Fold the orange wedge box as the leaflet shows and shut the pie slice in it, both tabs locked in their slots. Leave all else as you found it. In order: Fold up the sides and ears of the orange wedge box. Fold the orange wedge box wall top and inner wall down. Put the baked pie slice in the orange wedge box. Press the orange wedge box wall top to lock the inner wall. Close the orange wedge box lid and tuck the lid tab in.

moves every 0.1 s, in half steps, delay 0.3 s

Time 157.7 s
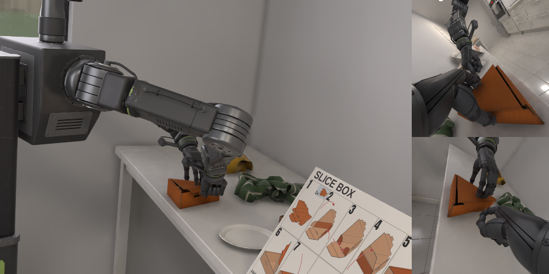C513 R510640642487599503525500597000t528566580i524592602m505534553r492532549l481532546e514564550 L499636676513596474458529586069t513501604i518420605m503420606r490420602l477419589e420568704

R490496508504500502500 Lm500501500
R490502506506500504500
R492508506508500504500 L498498500
R492508506508500504500 Lm500501499
R492510506508500504500
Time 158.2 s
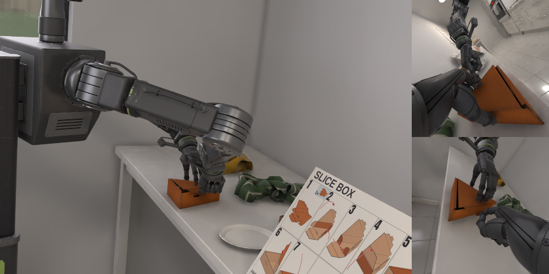C513 R508639643486599505525499597000t528566580i524592602m505534553r492532549l481532546e514564551 L499636676513595473459530586069t513501604i518420606m503420606r490420602l477419589e420569704

R492510506508500504500
R492510506510500504500 Lm500499500
R492508506510500504500 L496498500
R492508506510500504500
R492508506510500504500 Li500500499
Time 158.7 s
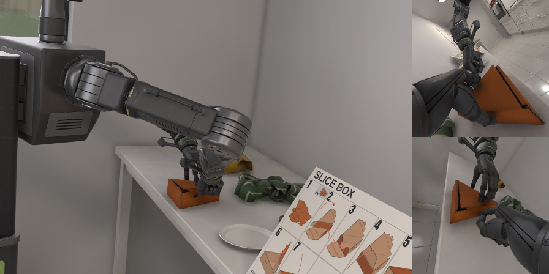C513 R507641645483598511525494597000t528566580i524592602m505534553r492532549l481532546e513566550 L499636676513595473459530586068t513501604i518420606m503421605r490420602l477419589e420569704

R492506506508500504500i501501500
hold
Li500499500
hold
hold
